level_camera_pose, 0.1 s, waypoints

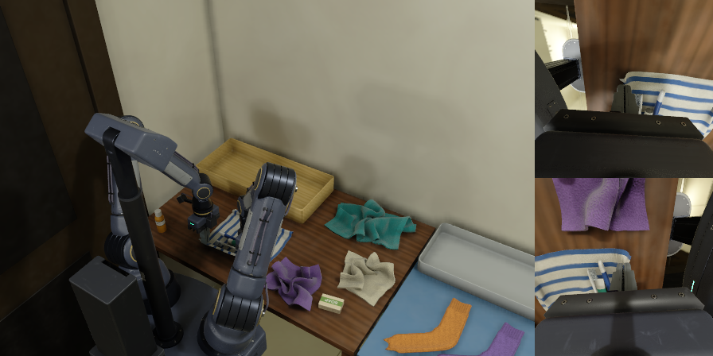R -118 1333 1241, -5 100 -8, -57 -9 -82, 1. L -281 1339 1346, -6 100 -8, 57 10 82, 1. Base. Camera 1376, -3 63 78, 100 5 0
R470833560495600492443491418001 L430835586494600492557510582001 B500500500

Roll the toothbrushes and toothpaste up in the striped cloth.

R475830567484596477445472421000 L434832593483596477554528579000
